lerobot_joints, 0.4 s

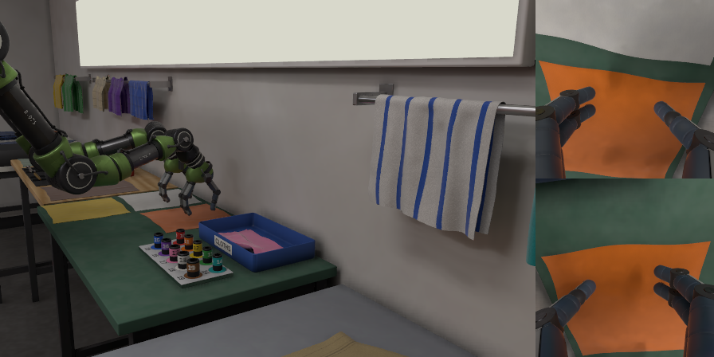R joints -14 26 79 -10 -66 -165, 674 -90 54, 0 0 -100, -100 1 0, 70, tips 0 -44 145, 12 43 147, -12 43 147. L joints -14 26 80 -11 -67 -164, 674 96 54, -1 0 -100, 100 3 -1, 70, tips 0 44 145, 12 -43 147, -12 -43 146. Torso joints 647. Base. Camera 23 -1509 487, 53 82 -21, 84 -54 0
{"right_j1.pos": -14.1, "right_j2.pos": 25.6, "right_j3.pos": 79.4, "right_j4.pos": -10.0, "right_j5.pos": -66.3, "right_j6.pos": -164.8, "right_grip.pos": 55, "right_thumb_x.pos": 0.0, "right_thumb_y.pos": -44.1, "right_thumb_z.pos": 145.5, "right_index_x.pos": 11.5, "right_index_y.pos": 42.9, "right_index_z.pos": 146.9, "right_middle_x.pos": -11.5, "right_middle_y.pos": 42.6, "right_middle_z.pos": 146.8, "left_j1.pos": -13.8, "left_j2.pos": 25.5, "left_j3.pos": 79.5, "left_j4.pos": -10.8, "left_j5.pos": -66.6, "left_j6.pos": -163.7, "left_grip.pos": 56, "left_thumb_x.pos": 0.0, "left_thumb_y.pos": 44.4, "left_thumb_z.pos": 145.1, "left_index_x.pos": 11.5, "left_index_y.pos": -42.9, "left_index_z.pos": 146.6, "left_middle_x.pos": -11.5, "left_middle_y.pos": -42.8, "left_middle_z.pos": 146.3, "t1.pos": 646.6, "forward.pos": 0.0, "left.pos": 0.0, "turn_left.pos": 0.0}

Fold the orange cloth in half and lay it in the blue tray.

{"right_j1.pos": -14.0, "right_j2.pos": 24.8, "right_j3.pos": 75.4, "right_j4.pos": -10.4, "right_j5.pos": -61.4, "right_j6.pos": -163.9, "right_grip.pos": 55, "right_thumb_x.pos": 0.0, "right_thumb_y.pos": -44.3, "right_thumb_z.pos": 145.5, "right_index_x.pos": 11.5, "right_index_y.pos": 42.5, "right_index_z.pos": 146.9, "right_middle_x.pos": -11.5, "right_middle_y.pos": 43.5, "right_middle_z.pos": 146.6, "left_j1.pos": -13.6, "left_j2.pos": 24.6, "left_j3.pos": 75.5, "left_j4.pos": -10.7, "left_j5.pos": -61.2, "left_j6.pos": -163.2, "left_grip.pos": 56, "left_thumb_x.pos": 0.0, "left_thumb_y.pos": 45.0, "left_thumb_z.pos": 145.6, "left_index_x.pos": 11.5, "left_index_y.pos": -44.1, "left_index_z.pos": 146.4, "left_middle_x.pos": -11.5, "left_middle_y.pos": -43.2, "left_middle_z.pos": 146.3, "t1.pos": 646.6, "forward.pos": 0.0, "left.pos": 0.0, "turn_left.pos": 0.0}
